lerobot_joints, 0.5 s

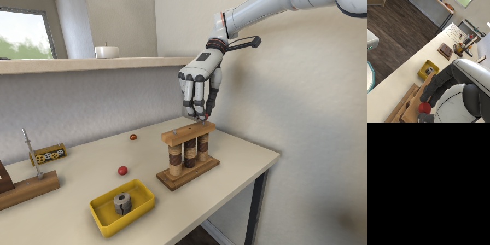R joints 25 21 75 -15 130 -166, 548 -109 192, 0 0 -100, -11 99 0, 21, tips 21 42 176, 34 84 178, 9 85 178, -14 61 79, -31 59 72. Torso joints 347. Base. Camera 186 276 360, 72 -60 -36, -65 -76 -1
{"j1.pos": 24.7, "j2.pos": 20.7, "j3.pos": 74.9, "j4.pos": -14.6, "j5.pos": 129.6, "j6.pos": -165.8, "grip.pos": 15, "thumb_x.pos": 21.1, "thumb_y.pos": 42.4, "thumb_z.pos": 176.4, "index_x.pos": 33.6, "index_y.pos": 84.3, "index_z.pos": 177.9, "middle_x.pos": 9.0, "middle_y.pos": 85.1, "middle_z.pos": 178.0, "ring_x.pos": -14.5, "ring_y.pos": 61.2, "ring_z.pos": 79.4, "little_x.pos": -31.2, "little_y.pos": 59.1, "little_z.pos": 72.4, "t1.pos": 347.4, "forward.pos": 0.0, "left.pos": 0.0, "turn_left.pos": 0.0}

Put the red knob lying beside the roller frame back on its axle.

{"j1.pos": 24.7, "j2.pos": 20.8, "j3.pos": 76.6, "j4.pos": -13.3, "j5.pos": 127.3, "j6.pos": -165.3, "grip.pos": 4, "thumb_x.pos": 21.5, "thumb_y.pos": 53.4, "thumb_z.pos": 174.1, "index_x.pos": 32.7, "index_y.pos": 79.7, "index_z.pos": 176.6, "middle_x.pos": 8.7, "middle_y.pos": 78.3, "middle_z.pos": 175.2, "ring_x.pos": -14.9, "ring_y.pos": 61.1, "ring_z.pos": 79.5, "little_x.pos": -30.6, "little_y.pos": 59.0, "little_z.pos": 72.5, "t1.pos": 347.4, "forward.pos": 0.0, "left.pos": 0.0, "turn_left.pos": 0.0}
